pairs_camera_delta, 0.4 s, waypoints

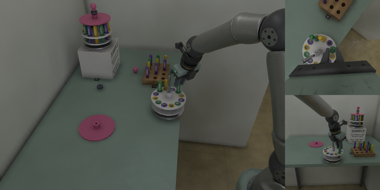R 160 -52 1093, -16 56 82, 85 -33 40, 19. Base. Camera 767, -2 -78 -62

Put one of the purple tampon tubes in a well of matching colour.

position x=+0 y=-4 z=-3
